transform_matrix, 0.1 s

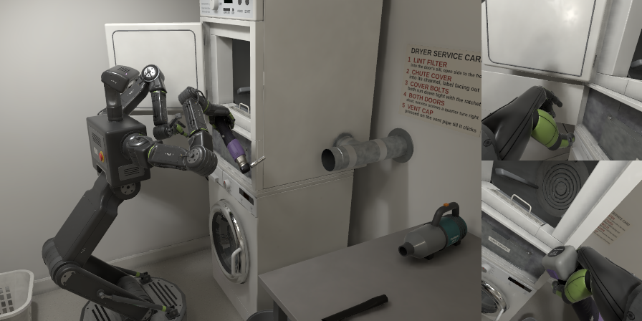R 374 -281 408, 29 6 -95, 95 -9 28, 11, tips 20 31 123, 21 61 125, 4 54 123, -12 65 121, -26 70 109. L 403 117 296, 82 15 -55, -11 -91 -40, 39, tips 15 -10 124, 15 -84 126, 6 -44 74, -10 -41 66, -22 -39 60. Base. Camera -516 -1725 914, 52 77 -36, 83 -56 -1
right matrix: 0.068 0.955 0.290 0.374 0.994 -0.090 0.065 -0.281 0.088 0.284 -0.955 0.408; gripper: 0.011; thumb: 0.020 0.031 0.123; index: 0.021 0.061 0.125; middle: 0.004 0.054 0.123; ring: -0.012 0.065 0.121; little: -0.026 0.070 0.109
left matrix: 0.562 -0.110 0.820 0.403 -0.390 -0.909 0.146 0.117 0.729 -0.402 -0.554 0.296; gripper: 0.039; thumb: 0.015 -0.010 0.124; index: 0.015 -0.084 0.126; middle: 0.006 -0.044 0.074; ring: -0.010 -0.041 0.066; little: -0.022 -0.039 0.060
base: 0.000 0.000 0.000

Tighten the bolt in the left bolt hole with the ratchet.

right matrix: 0.085 0.951 0.296 0.368 0.996 -0.077 -0.039 -0.303 -0.014 0.299 -0.954 0.408; gripper: 0.000; thumb: 0.011 0.042 0.120; index: 0.021 0.057 0.124; middle: 0.004 0.055 0.123; ring: -0.012 0.064 0.121; little: -0.026 0.065 0.109
left matrix: 0.562 -0.110 0.820 0.403 -0.390 -0.909 0.145 0.117 0.730 -0.401 -0.554 0.296; thumb: 0.015 -0.009 0.124; middle: 0.007 -0.044 0.074; little: -0.021 -0.039 0.059
